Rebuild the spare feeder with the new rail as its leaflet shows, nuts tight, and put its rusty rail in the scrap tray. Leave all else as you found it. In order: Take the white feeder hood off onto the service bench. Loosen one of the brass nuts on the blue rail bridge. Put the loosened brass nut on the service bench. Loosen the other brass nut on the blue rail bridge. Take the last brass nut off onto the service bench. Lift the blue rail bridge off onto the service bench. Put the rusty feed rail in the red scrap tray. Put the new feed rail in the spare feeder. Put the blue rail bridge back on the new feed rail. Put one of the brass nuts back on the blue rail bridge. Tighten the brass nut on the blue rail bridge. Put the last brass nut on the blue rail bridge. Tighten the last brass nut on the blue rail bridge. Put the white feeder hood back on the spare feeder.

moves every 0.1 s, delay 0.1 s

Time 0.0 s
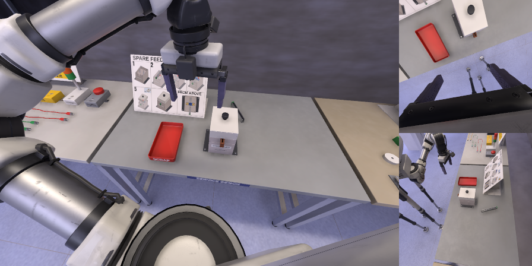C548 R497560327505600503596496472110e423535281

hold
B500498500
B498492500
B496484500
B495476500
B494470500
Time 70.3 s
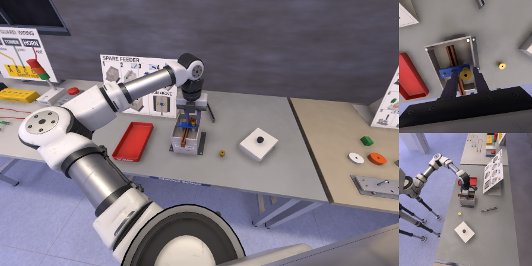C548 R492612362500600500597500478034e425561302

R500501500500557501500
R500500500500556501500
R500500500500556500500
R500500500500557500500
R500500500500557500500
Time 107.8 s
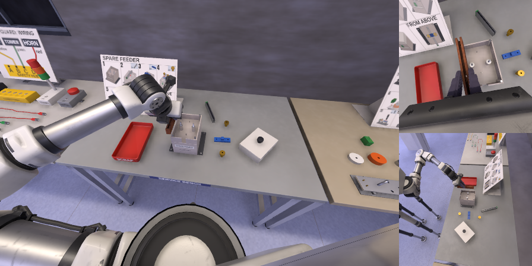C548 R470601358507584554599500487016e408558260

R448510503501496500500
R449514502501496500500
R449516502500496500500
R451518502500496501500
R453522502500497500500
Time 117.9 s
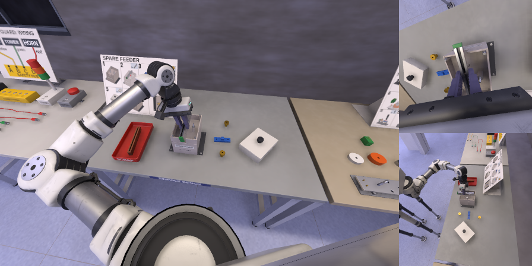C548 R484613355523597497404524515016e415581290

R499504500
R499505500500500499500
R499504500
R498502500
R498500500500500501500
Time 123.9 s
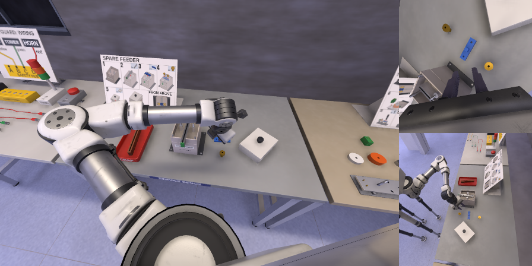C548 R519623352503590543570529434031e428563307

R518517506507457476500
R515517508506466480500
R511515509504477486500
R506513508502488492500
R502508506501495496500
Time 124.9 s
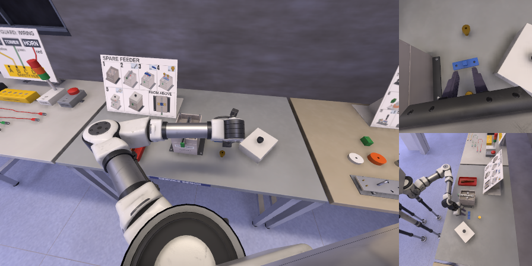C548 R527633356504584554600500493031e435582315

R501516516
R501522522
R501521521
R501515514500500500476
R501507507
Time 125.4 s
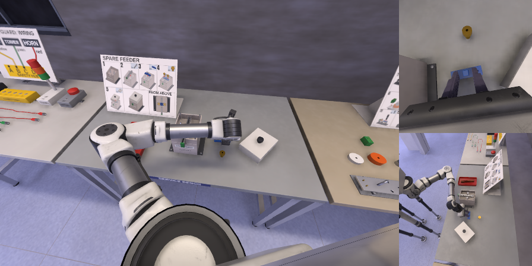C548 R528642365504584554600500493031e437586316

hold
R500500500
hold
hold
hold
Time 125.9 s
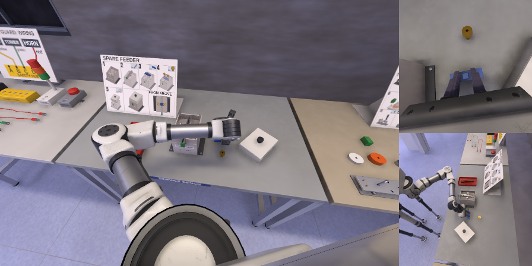C548 R528643366504584554600500493018e437587317

hold
hold
R500485500
R498468500500501500500
R494455499
R490450499500502500500
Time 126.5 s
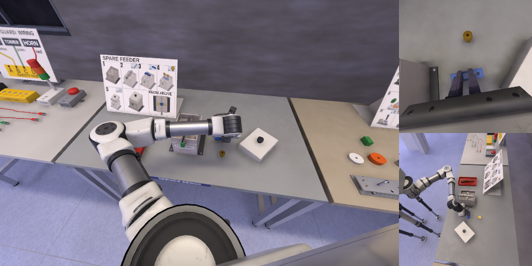C548 R527636366504584554600500492013e436583316

R482449499
R474452499500502500500
R467458499500503500500
R460465499
R453473498500502500500
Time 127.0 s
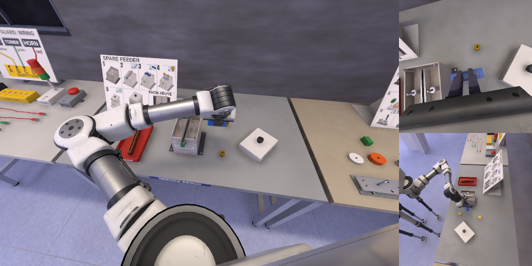C548 R516611365506584554599500488013e427572307

R449482498500502501500
R448494498500502501500
R452505499500502500500
R466513499
R483516500
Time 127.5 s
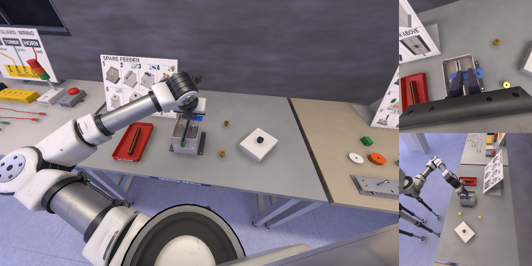C548 R491604364508584553599500485013e412574284

R494511500
hold
hold
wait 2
R500501501500499500500
R500503501
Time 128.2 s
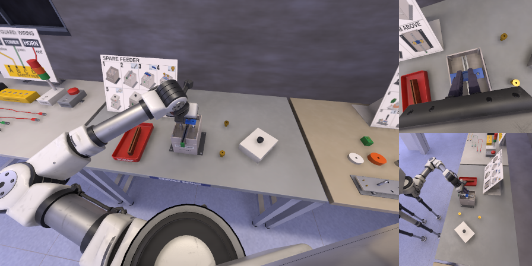C548 R486608364508584553599500484013e410578280

R500504500
R500505500
R500505500
R500506500
R500506499
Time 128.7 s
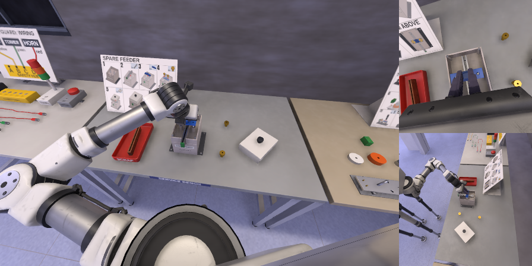C548 R486610365508584554599500485013e411579280

R500506499
R500505500
R500506500
R500506500
R500504500
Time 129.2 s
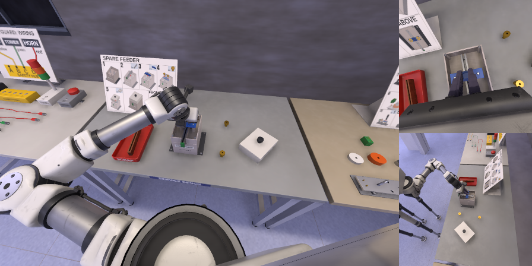C548 R486614364508584553599500485013e410580280

hold
hold
R500500500
hold
R500500500500500500510
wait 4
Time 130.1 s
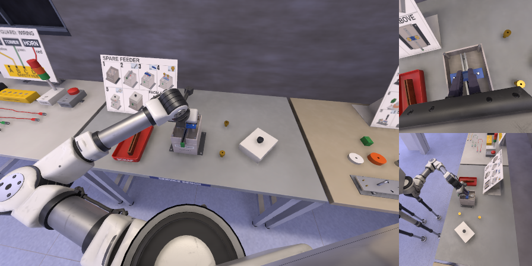C548 R486615364508584553599500485013e410581279

hold
R500495500
R500485500
R506480496499499500500
R515484490497497499500
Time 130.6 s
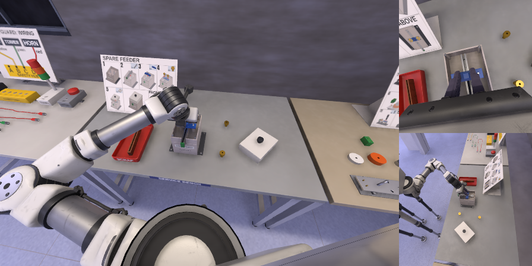C548 R486612364508584554599500485023e410579280

R526494483493494497500
R535503477487490496500
R540511473483487496517
R542516472482485496500
R541521472482484497500
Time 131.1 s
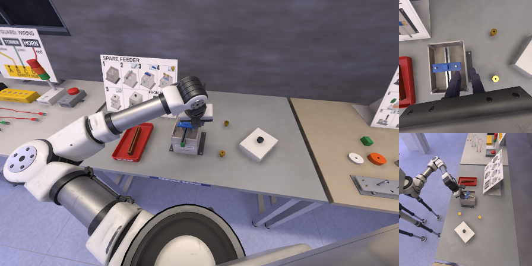C548 R500610355506592540600494500023e417572293

R540524473482484498500
R538528475483484499500
R535530478483484499500
R527530484486486500500
R517528491491491501500
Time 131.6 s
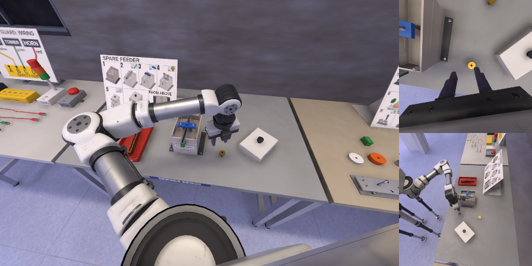C548 R521623341501600510595496531040e433573313

R509522497495495500500
R504516501
R501509502499499500500
R500504501
hold
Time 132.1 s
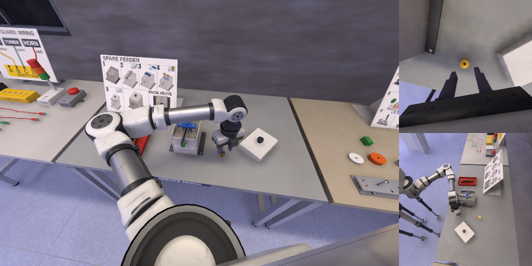C548 R526634339500600500591500540040e438577318

hold
R498510503
R497520506
R497521507e497514498
R498516506500500499480
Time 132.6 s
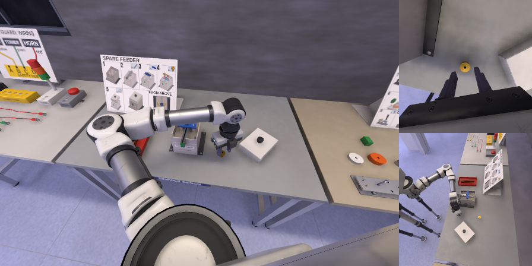C548 R525638340499600500591501541040e438580318

R498509503
R499503501
hold
hold
hold
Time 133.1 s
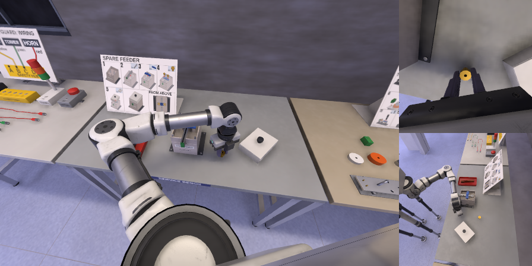C548 R524643342500600500591500541025e437583317

hold
R500501500500500500494
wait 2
R500487501500499500500
R498473501500496500500
R493460503500486500500
R487455506500476500500
R479455510500468500500
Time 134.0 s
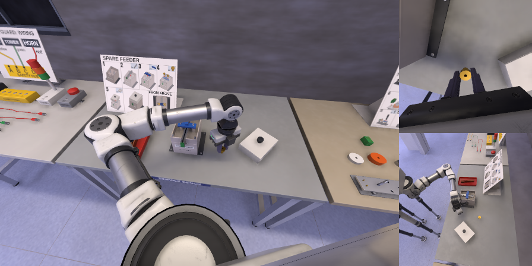C548 R523633342500600500587500549025e437578317

R473459512500465500500
R468464515499464500500e485483483
R464468517499464500500
R461473519500464500500
R458478520500464501500e486469475
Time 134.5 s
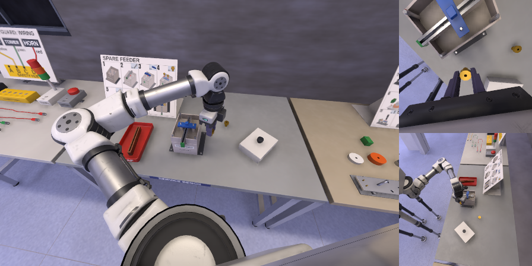C548 R508612349500600500541500591025e429567308

R456483521500464500500e487470474
R456487521500465500500
R458496520500470500500
R463504518500477501500
R475511512501487501500
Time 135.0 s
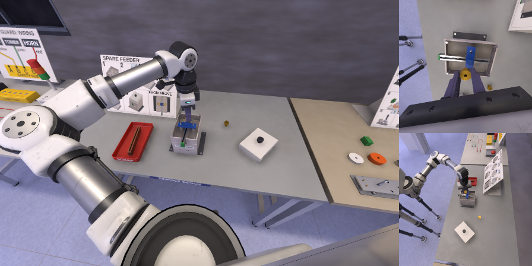C548 R486604360500600500479500598025e423556297

R488514506501495500500
R496510502500499500500
hold
hold
hold
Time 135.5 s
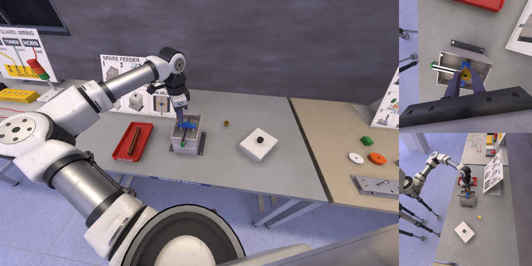C548 R479609364500600500467500594025e421558295

R500500500500499500500
R500501500500498500500
R500503499
R500505499
R500506500
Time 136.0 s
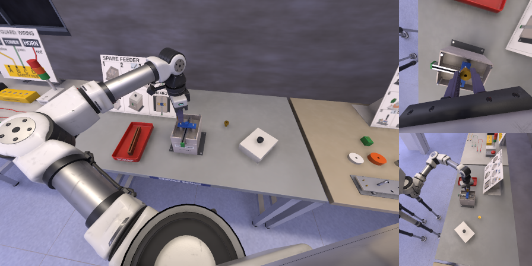C548 R479609364500600500466500594025e421558295

R500507500
R500505500
hold
hold
R500500499500523500500
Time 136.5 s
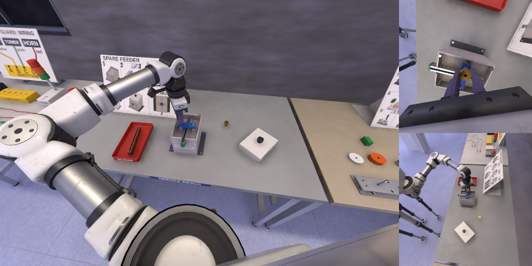C548 R479612364500600500466500594025e420559295

R500500499500547500500
R500500499500557500500
R500500499500557500500e499514503
R500500499500557501500
R500500499500558501500
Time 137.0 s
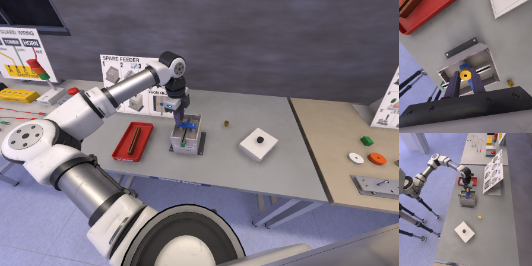C548 R479612364500600500547500588025e420563296

R500500499500558500500
R500500499500558500500
R500500499500558500500
R499500499500558500500e500494498
R499500498500557501500
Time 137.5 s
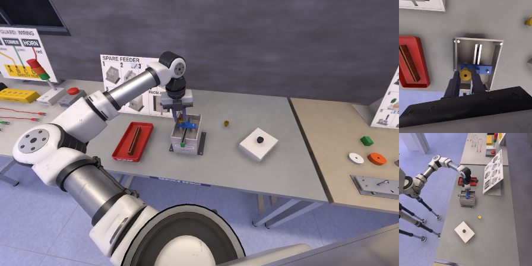C548 R479612364500600500600500503025e420567297

R499500498500557501500
R499500499500558501500
R499500499500558501500
R499500499500558501500e500495499
R499500499500558501500e500491498
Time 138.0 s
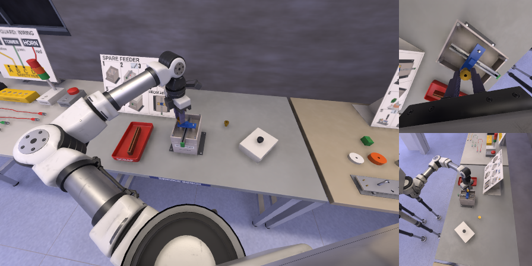C548 R479611364500600500553500415025e420568297

R499500499500557501500
R498500499500557501500
R498500499500558501500
R499500499501558501500e500493498
R499500499501557501500
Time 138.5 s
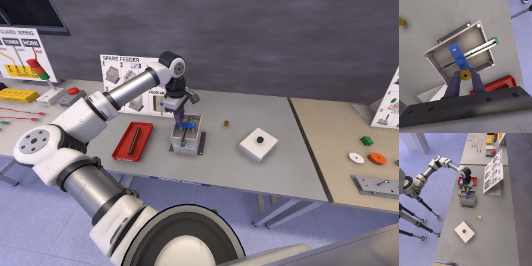C548 R479612364500600500452500412025e420568297

R499500499501557501500
R499500500500557501500
R499500500500558501500
R499500500500557501500
R499500500500553501510
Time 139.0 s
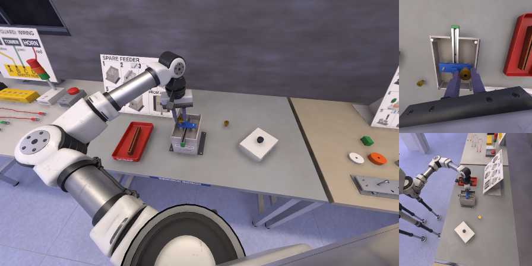C548 R479612364500600500400500498025e420568297

R499500500500534501500
hold
hold
hold
hold
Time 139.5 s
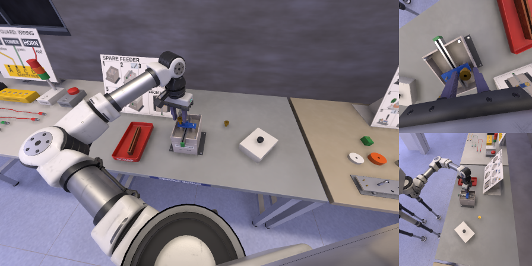C548 R479612364500600500407500537035e420570298

R500500500500497500500
R500500500500477500500
R500500500500456500500
R500500499500445500500
R500500500500443499500
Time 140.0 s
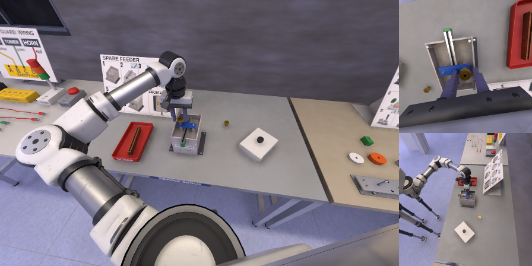C548 R479612364499600500400499495035e420569297

R500500500500443499500
R500500500500443500500
R501500500500443500500
R501500500500444499500
R500500500500444499500
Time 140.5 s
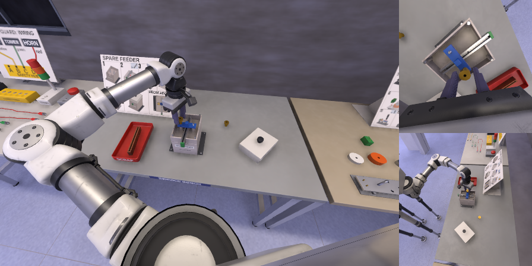C548 R479612364500600500455500411035e420564296

R500500500500443500500
R500500500500443500500
R500500500500443500500
R500500500500443499500e501491498
R500500500500443499500
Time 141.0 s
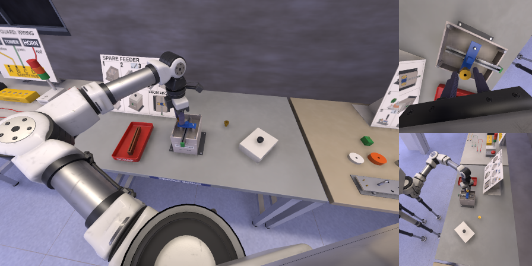C548 R479612364499600500554500416035e421557295

R500500500500443500500
R500500500500443500500
R500500500500443500500
R500500500500443500500
R500500500500444499500e502491498
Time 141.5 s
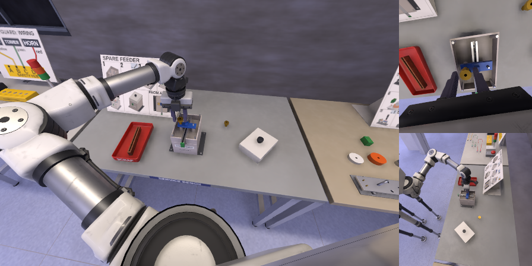C548 R478612364499600500600501505035e422551294

R500499500501444499500e498503499
R500500500500443500500
R500500500500443500500e502496500
R500500500500443500500e499503500
R500500500500443499500
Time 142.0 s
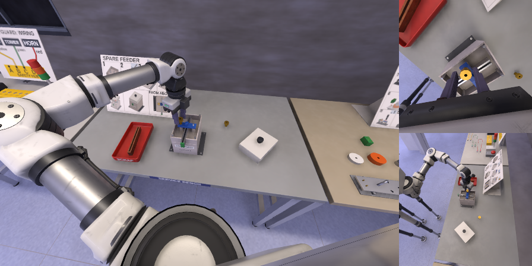C548 R479612364500600500546500589035e423548293

R500500500500443499500
R500499500500447500485e505486498
R500500500500466500500
R500500501500487500500
hold
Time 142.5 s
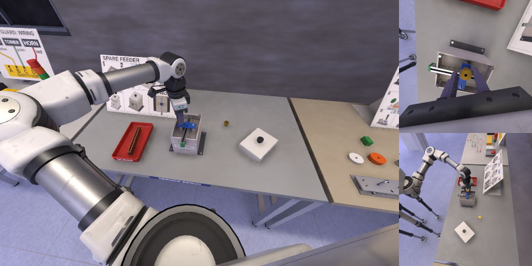C548 R479612364500600501466499594029e424545292

R500500499
hold
R500500499499500500493
R500500499499500500504
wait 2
R500500499500523500500
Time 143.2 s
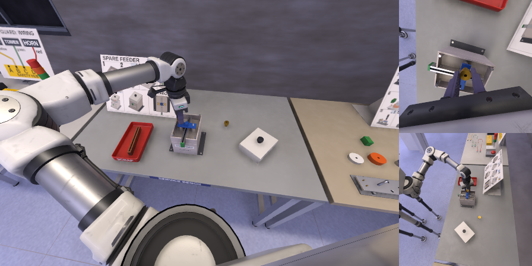C548 R479612364500600500465500594025e424544292

R500500499500546500500
R500500499500557500500
R500500499500558501500
R500500499500558501500
R500500499500557501500
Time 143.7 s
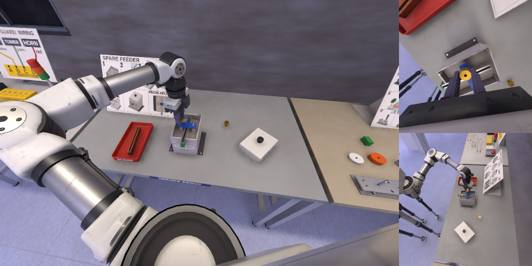C548 R479612364500600500547500588025e422550293

R500500499500557500500
R500500499500558500500e497516503
R500500499500558501500
R499500499500558501500
R499500499500558501500
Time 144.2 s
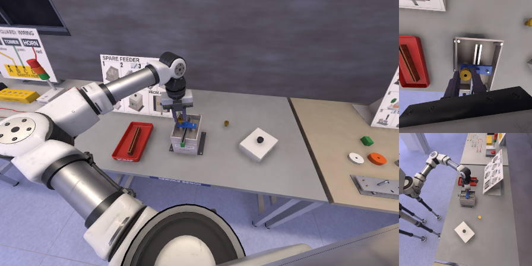C548 R479612364500600501600500504025e421557295

R499500499499557501500
R499500499499557501500
R499500499500558501500
R499500499500558501500
R499500499500557501500e499512502
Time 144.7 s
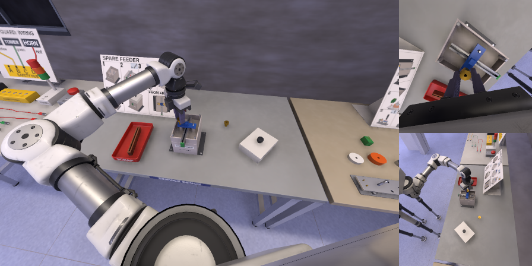C548 R479612364500600500553500415025e420563296

R499500499500557501500
R499500499500558501500
R499500499500558501500
R499500499500558501500e500492498
R499500499500557501500
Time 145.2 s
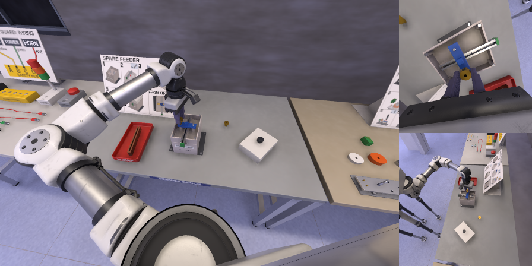C548 R479612364500600500454500411025e420568297

R499500499500557501500
R499500499500558500500
R499500499500558500500
R499500499500558501500
R499500499500554501510
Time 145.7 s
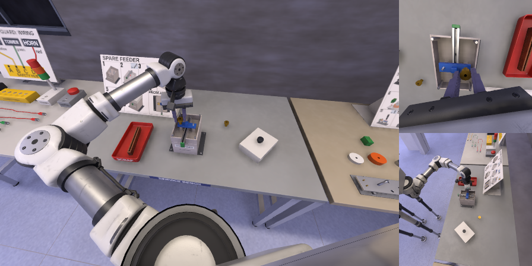C548 R479612364500600500400500495025e420569297

R499500499500534501509
R499500499500513500500
hold
hold
hold
